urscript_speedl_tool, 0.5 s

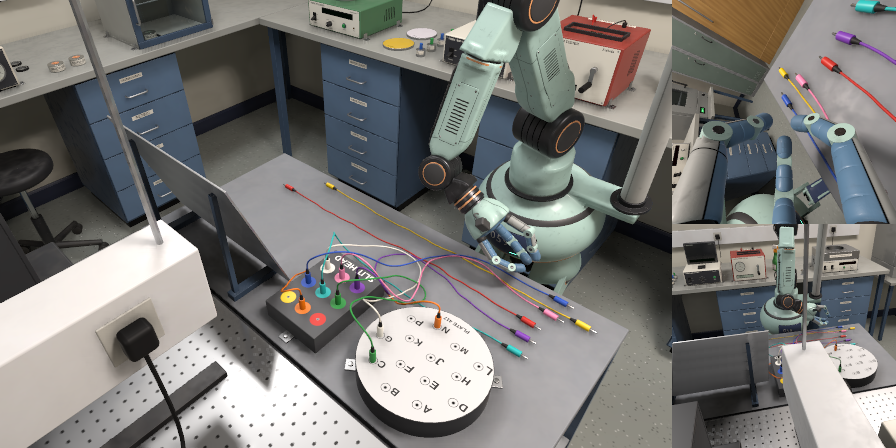R 355 699 727, 64 52 -57, -44 85 29, 22, tips 0 -23 147, 15 9 147, -15 9 146. Base. Camera 766, -3 63 78, 100 4 0

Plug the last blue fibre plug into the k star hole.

speedl(in_tool([-0.015, 0.014, 0.067, 0.04, 0.06, 0.16]), a=5)
rq_move(214)
set_thumb([0.000, 0.000, 0.000])
set_index([0.000, 0.000, 0.000])
set_middle([0.000, 0.000, 0.000])
set_base([0.000, 0.000, 0.000])
